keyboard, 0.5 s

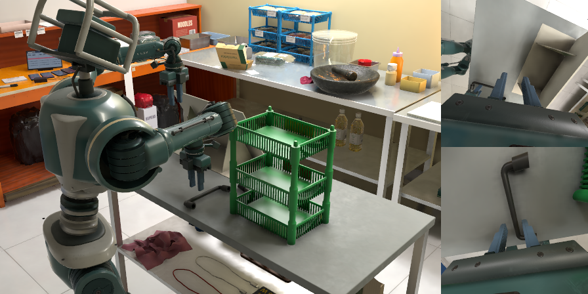R -96 819 1557, 2 100 2, 71 0 -70, 32. L -179 596 1823, 1 100 0, 63 0 77, 32. Base. Camera 1726, -1 40 92, 100 1 0

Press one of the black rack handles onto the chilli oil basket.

R> a1 f34 s1 k1 e1 j1
